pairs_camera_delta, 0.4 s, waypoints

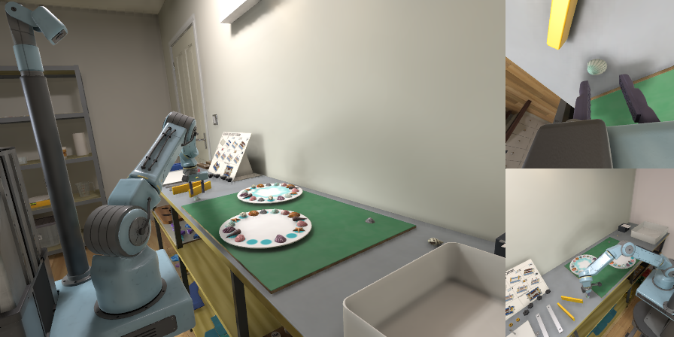R -280 108 1296, 9 98 19, 98 -12 16, 40. Camera 1221, -9 -98 -20

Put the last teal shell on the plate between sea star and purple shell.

position x=-6 y=+7 z=+8 rotation rx=+0.0 ry=+1.1 rz=+0.1
